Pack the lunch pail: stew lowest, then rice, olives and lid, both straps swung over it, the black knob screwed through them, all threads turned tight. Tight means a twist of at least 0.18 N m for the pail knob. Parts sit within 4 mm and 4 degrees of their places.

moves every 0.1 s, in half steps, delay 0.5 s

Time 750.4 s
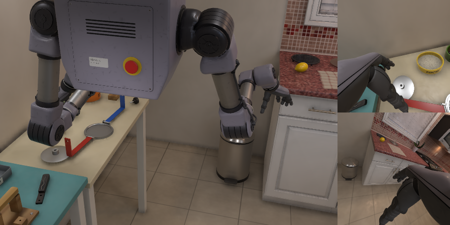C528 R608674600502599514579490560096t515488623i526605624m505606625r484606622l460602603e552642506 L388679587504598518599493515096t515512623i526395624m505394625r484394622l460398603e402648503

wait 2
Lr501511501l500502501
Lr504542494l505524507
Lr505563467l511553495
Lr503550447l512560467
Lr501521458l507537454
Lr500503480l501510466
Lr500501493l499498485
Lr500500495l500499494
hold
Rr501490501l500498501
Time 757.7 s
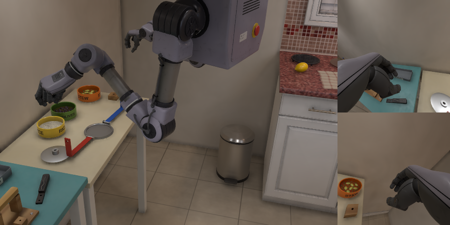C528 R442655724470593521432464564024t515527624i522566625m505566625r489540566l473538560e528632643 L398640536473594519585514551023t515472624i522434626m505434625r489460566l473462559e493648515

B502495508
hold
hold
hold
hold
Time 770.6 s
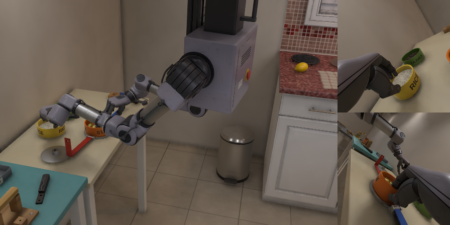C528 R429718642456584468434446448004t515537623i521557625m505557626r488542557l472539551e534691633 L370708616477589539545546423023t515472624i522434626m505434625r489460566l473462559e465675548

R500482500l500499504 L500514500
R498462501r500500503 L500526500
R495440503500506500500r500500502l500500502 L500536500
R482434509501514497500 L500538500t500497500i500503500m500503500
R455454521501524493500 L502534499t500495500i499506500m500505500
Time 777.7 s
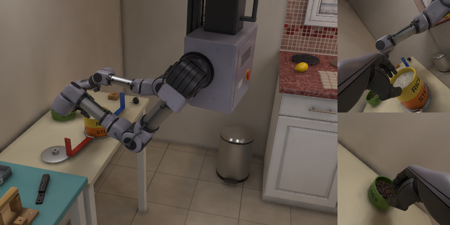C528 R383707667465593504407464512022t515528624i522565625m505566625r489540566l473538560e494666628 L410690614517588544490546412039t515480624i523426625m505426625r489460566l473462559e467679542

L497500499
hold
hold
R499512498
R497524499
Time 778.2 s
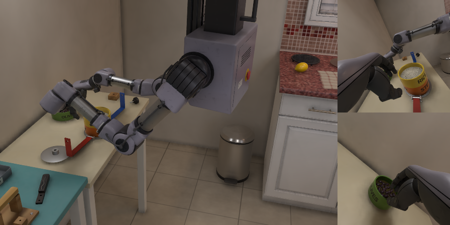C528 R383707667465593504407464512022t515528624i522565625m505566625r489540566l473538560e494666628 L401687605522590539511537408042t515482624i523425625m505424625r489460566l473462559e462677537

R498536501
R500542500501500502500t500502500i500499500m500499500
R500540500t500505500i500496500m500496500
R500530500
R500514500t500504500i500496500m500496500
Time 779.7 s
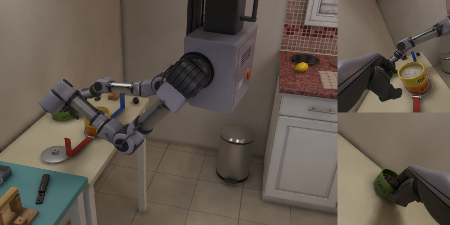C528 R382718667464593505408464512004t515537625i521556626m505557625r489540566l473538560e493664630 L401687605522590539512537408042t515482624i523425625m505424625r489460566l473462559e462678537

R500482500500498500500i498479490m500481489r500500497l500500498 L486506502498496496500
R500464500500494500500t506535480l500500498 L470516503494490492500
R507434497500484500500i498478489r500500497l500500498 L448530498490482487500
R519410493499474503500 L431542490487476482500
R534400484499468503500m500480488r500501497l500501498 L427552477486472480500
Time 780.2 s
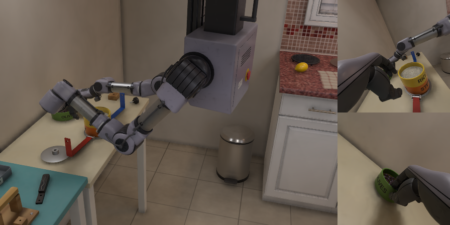C528 R382718667464593505407464512000t515541623i521555625m505556625r489540563l473538557e493664630 L401687605522590539512537408042t515482624i523425625m505424625r489460566l473462559e462678537

R552404475499464503500 L434556463483470479500
R568416466497464504500 L446562446483470479500
R578430459496464502500r500501498l500501498 L459560437484470481500
R585444455498464501500 L476554430484472481500
R591456453498464501500 L488544433485474483500
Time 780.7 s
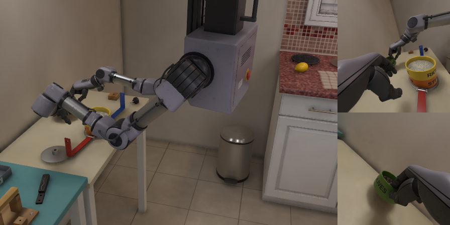C528 R386701665464593499407464496000t515541623i521556626m505556625r489540559l473538554e497668630 L387696603528589535531526409042t515482624i523425625m505424625r489460566l473462559e455671538

R596470450496464502500r500501499l500501499 L497532446490480487500
R596484450496464502500 L503518468494488492500
R584502458496468502500 L503508488
R568514466496474502500
R548524475496480502500
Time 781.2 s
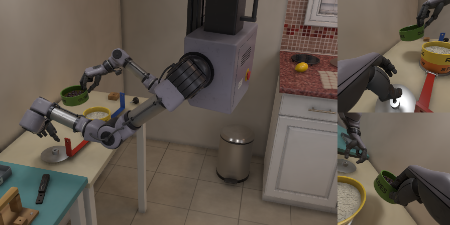C528 R407683654465593487413463467000t515541623i521555626m505556625r488542556l472539551e507677630 L378710586537588530557504418042t515482624i523425625m505424625r489460566l473462559e451670531

R528524485498484501500
R512518492 L498498501
R504508498498496501500
R500504500t506534481m500479487
R500502500
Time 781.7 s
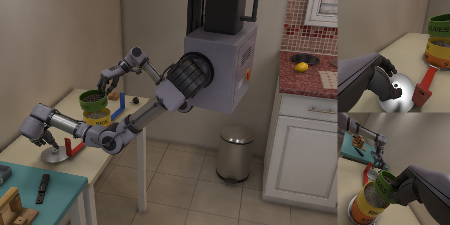C528 R428685643469592477425461447000t514541623i521555625m505556625r488543555l472540550e520685631 L379713582538587530562500421042t515482624i523425625m505424625r489460566l473462559e452671528

R500500500
hold
hold
R500504500494500507500
R499510503490500511500
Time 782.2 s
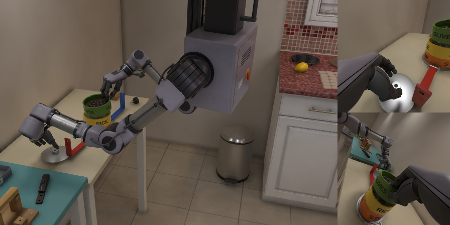C528 R429688642470592475427461444000t514541623i521555625m505556625r488543555l472540550e522686631 L378713582538587530561500421042t515482624i523425625m505424625r489460566l473462559e452671528

R500518504488500512500
R499520503490500511500
R498520501493500508500
R500514500
R499508503
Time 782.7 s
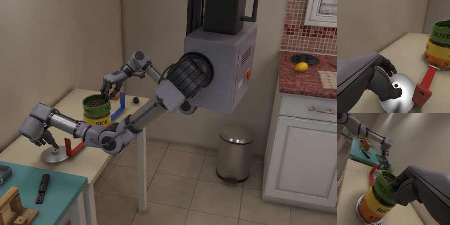C528 R429689642467590472428457445000t514541623i521555625m505556625r488543555l472540550e524687632 L378713582538587530561500421042t515482624i523425625m505424625r489460566l473462559e452671528

R500506500t505526488i499482492m500484491
R500504500t502509497i499494498m500494497
R500504500t500499500i500501500m500501500
hold
hold
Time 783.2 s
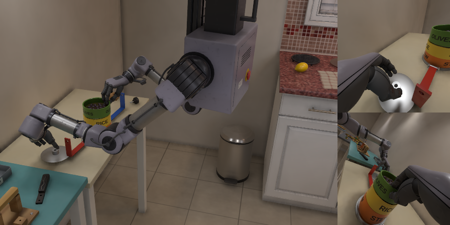C528 R429694642462587468431451447000t514541623i521555625m505556625r488543555l472540550e528688634 L378713582538587530561500421042t515482624i523425625m505424625r489460566l473462559e452671528

Rt500499499i500500499m500500499
Rt500497499i500502499m500502499
Rt500492500i501506499m500506499r500499503l500499503
Rt500488501i501509499m500509499r500499505l500499504
Rt500492501i501506500m500505500r500500506l500499504
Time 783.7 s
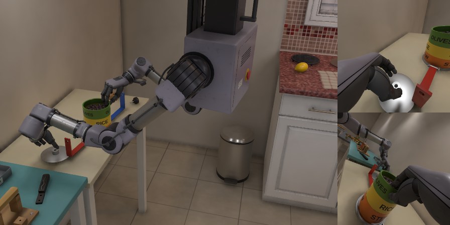C528 R429694642462587468431450447004t514539623i521558626m505559626r488543555l472540550e529688634 L378713582538587530561500421042t515482624i523425625m505424625r489460566l473462559e452671528

R500494500t500496501i500502501r500499506l500499505 L500504500
R500480500m500499501r500499505l500499504 L500512500
R501460502499502498500t501496500i500503500m500503500r500499504l500499504 L500520500
R501442506498504496500t501493500i501507500m500507500r500499502 L500528500
R501440522494508492500t500493500i501507500 L500532500498500501500t500497500i500503500m500502500
R503464549487514482500 L500528500t500494500i499507500m500506500
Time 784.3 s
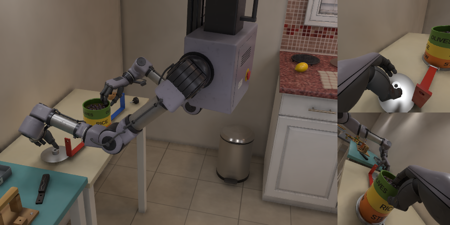C528 R429695642462587468431450447023t514528624i522566625m505567625r488542561l473539555e529688634 L378713582538587530561500421042t515482624i523425625m505424625r489460566l473462559e452671528

R505488573484520475500 L501520502t500491500i499510500m500509500
R507502581484524475500 Lt500489500i499511500m500510500
R506506579482524475500 L500502500t500491500i499506499m500504500
R509512580481524474500 Lt500503500i500504500m500504500
R509512580483522473500 Lt500497499i500505499m500502500
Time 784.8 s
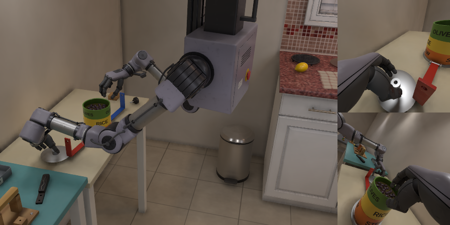C528 R429683645465587467426452452036t515522624i523572626m505573625r489540566l473538559e526686641 L378719581538588529561500421039t515480624i523426625m505426625r489460566l473462559e452671529

R508512578483524473500 Lt502480494i499512497m500508497r500500498l500500499
R506510570484522476500 Lt504465486i499518493m500514494r500500497l500500497
R506508550490516483500 Lt505462483i498520492m500515493
R503504530496508491500 Lt505464484i498521492m500515493r500500497l500500498
R501500513498504496500 Lt505467486i498520493m500515494r500500497l500500498
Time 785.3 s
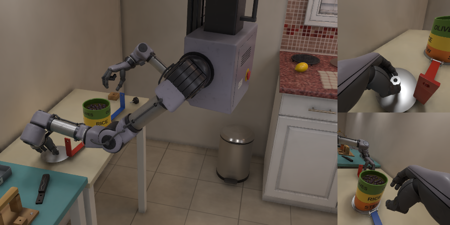C528 R432684666478588458409466477038t515520624i523573626m505573625r489540566l473538559e528679657 L378721582538588530562500421023t515474625i522436626m505435625r489460566l473462559e451671529

R499500503 Lt504472489i499517494m500512495l500500498
Lt503478492i499514495m500509496r500500497l500500498
L500502500l500499498
R502500499 L496502502t503478493r500499497l500499498
L489502505
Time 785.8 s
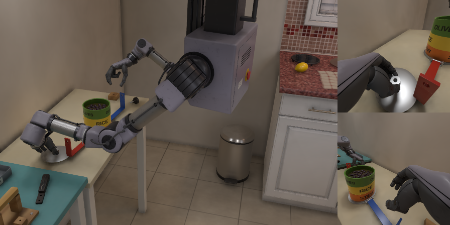C528 R433686680486586451402480493038t515520624i523573626m505573625r489540566l473538559e528675664 L378721582538588529562500421019t514471624i522437626m505437624r489460562l473462556e452671529

L481500507m500508497r500499498l500499498
L473496513t503476492r500499498
L475482523500504500500t504474491i499514495m500509497r500499499
L487450539500508500500t503479494i499512497m500507498r500499499l500499499
L502420552500512500500i499513496
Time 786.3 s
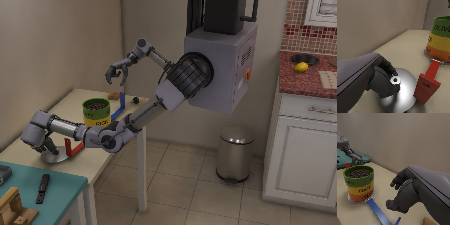C528 R434686680486586451402480493038t515520624i523573626m505573625r489540566l473538559e528675664 L378721582538588529561500421019t514472624i522437626m505437624r488459558l473461553e450669530

L515408559500514500500t504478492i499514495m500509496
L521404563500516500500t504477492i499515495
L525406563500516500500t504478493
L529408562500516500500
L533408562500516500500
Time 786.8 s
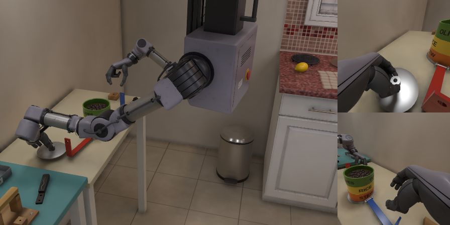C528 R433686680486586451402480493038t515520624i523573626m505573625r489540566l473538559e528675664 L373714588539588528558500419019t514471624i522436626m505437625r488458556l472460551e444661537

L535414561500516500500
L538416562500516500500
L544416565500516500500
L550422565499516498500
L558434566502516499500
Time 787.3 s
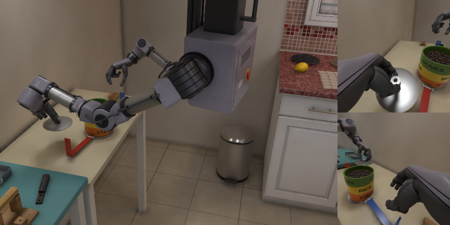C528 R434686680486586451402480493038t515520624i523573626m505573625r489540566l473538559e528675664 L380689605543588522546500411019t515471624i522436626m505437625r488457556l472460550e445656548

L569450567502516499500t503479493i499514495m500508497
R500500500 L578478563500516500500
L577522546499514498500
L567552526499514498500
L550560507500512500500
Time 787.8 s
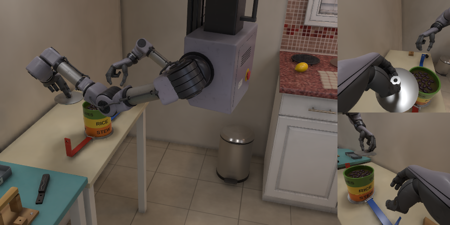C528 R433686680486586451402480493038t515520624i523573626m505573625r489540566l473538559e528675664 L391669620545588516534499406019t515471624i522436626m505437625r488457556l472460550e447649558

L533554500502510499500
L519542498500506500500
L512532497500504500500
L508524498500504500500
L505520497
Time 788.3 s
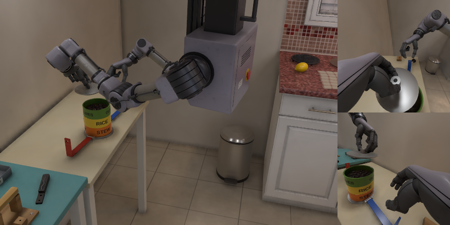C528 R433686680486586451402480493038t515520624i523573626m505573625r489540566l473538559e528675664 L411670633547588509519499402019t515471624i522437626m505437625r488457556l472460550e460654569

L504512498500502500500
hold
hold
L498500501
hold
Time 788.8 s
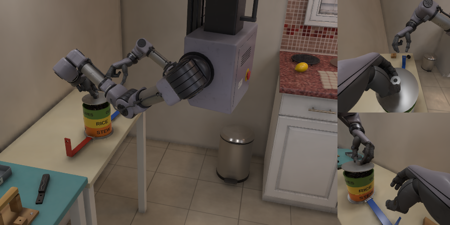C528 R433686680486586451402480493038t515520624i523573626m505573625r489540566l473538559e528675664 L416680632547588507514500401019t515471624i522437626m505437625r488457556l472460550e463658569

hold
L500506500501500502500
L500512500500500504500
L500516500500500504500t504478493
L500516500500500504500
L500512500
L500506500t503483495i499511497m500506498
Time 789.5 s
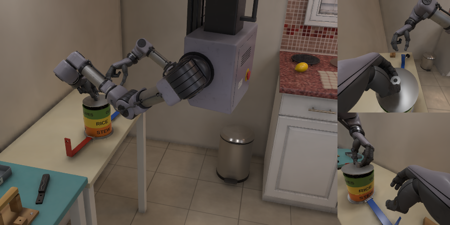C528 R433686680486586451402480493038t515520624i523573626m505573625r489540566l473538559e528675664 L416681632547588506514500401019t515471624i522437626m505437625r488457556l472460550e463659569

L500504500t501494499i500504499m500502499
Lt500501500i500499500m500499500
hold
Li500499500m500499500
L500502500t500501500m500499500
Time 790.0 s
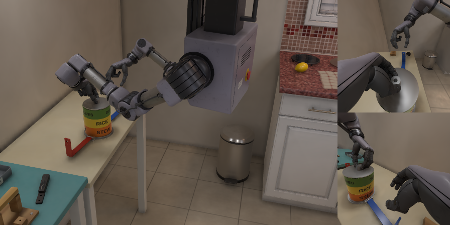C528 R433686680486586451402480493038t515520624i523573626m505573625r489540566l473538559e528675664 L416685632544589506514500401019t515471624i522437626m505437625r488457556l472460550e465660569

Lt500503500i500497500m500497500
Lt500506500i501493500m500492500r500501503l500501502
L500500500t500507499i501492499m500489500r500502506l501502505
Lt500504500m500489500r500502508l501502506
Lm500492500l500502505
L500494500r500500504l500501504
L500478500i500501500
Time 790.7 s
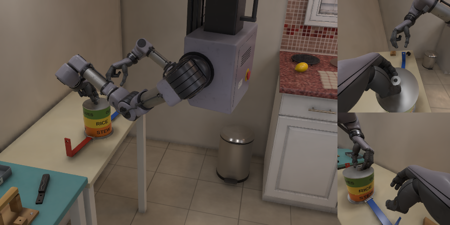C528 R433686680486586451402480493038t515520624i523573626m505573625r489540566l473538559e528675664 L416686632544589506514500401026t515475625i522433626m505434625r488457556l472460551e465660569

L497462484499496498500m500503501r500500502
L490452451502490495500m500505501l500500501
L486454418504484489500
L481464398506482488500m500503500
L477476391505482487500
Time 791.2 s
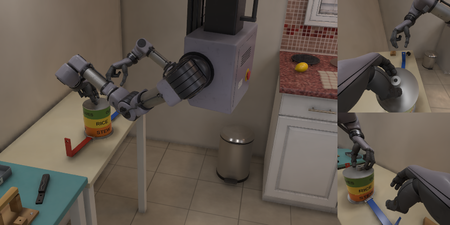C528 R433686680486586451402480493038t515520624i523573626m505573625r489540566l473538559e528675664 L416685632544589506514500401041t515480625i523426625m505421625r489460565l473463558e465660569

L472488389505482487500
L468504389505482487500
L465520393505482487500
L459536400505480487500
L456554410506480488500
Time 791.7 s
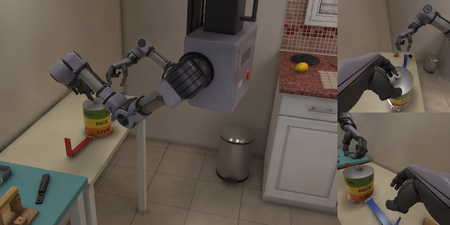C528 R433686680486586451402480493038t515520624i523573626m505573625r489540566l473538559e528675664 L413674615548586515526502403038t515480625i523427625m505426626r489460566l473463559e461668555

L452572426506482488500
L452586445504482489500
L453594462504480489500
L458600476504480489500
L463594487504482489500
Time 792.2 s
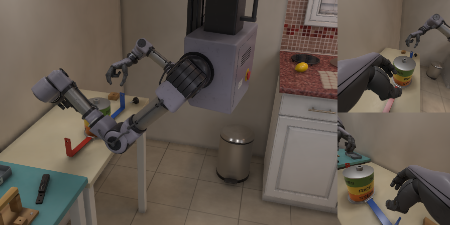C528 R433686680486586451402480493038t515520624i523573626m505573625r489540566l473538559e528675664 L403678587554579527542502409038t515480625i523427625m505427626r489460566l473463560e455675524

L472570498504488494500
L481550502501492497500
L490528502499494498500
L495516503
hold
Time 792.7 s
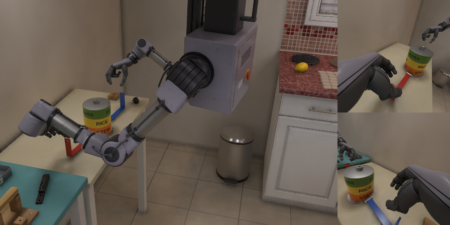C528 R433686680486586451402480493038t515520624i523573626m505573625r489540566l473538559e528675664 L391701576557572540557501418038t515480625i523427625m505427626r489460566l473463560e454675516

hold
hold
hold
R513504505499502498500 L502498510
R530510512496504495500 L507494519
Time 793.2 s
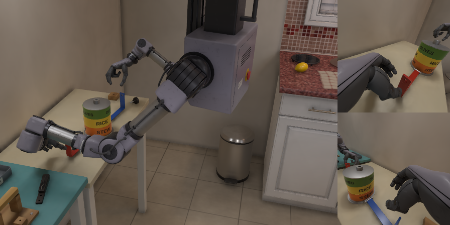C528 R433686680486586451402480493038t515520624i523573626m505573625r489540566l473538559e528675664 L388711576557569544562499422038t515480625i523427625m505427626r489460566l473463560e453673517

R547508538494508492500 L509482524
R550510560492510488500 L508468523503500501500
R520536566491512485500 L508450527
R484570554489512485500 L514440533t501499500
R465590534490512487500 L516436543
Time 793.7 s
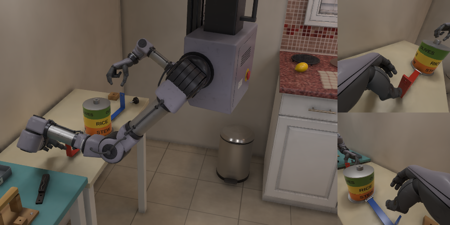C528 R436687681486586450402482495038t515520624i523573626m505573625r489540566l473538559e531675665 L388710578556570544562500422038t515480625i523427625m505427626r489460566l473463560e454674519

R466594522491512486500 L523436553t501498500
R475574512495510489500 L527440562t501497499
R483548506498506492500 L528446569
R493524503 L530456574t501496499
L532462578t500496500
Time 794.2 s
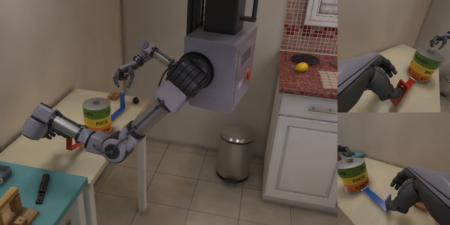C528 R439699695491582443400494507038t515520624i523573626m505573625r489540566l473538559e529671670 L391697586556570545562501422040t514482625i523427625m505427626r489460566l473463560e456675522

L532474578t500495500
L533482579500500500500t499495500
L532492578t497496500
L528500569
L523504553t496498500
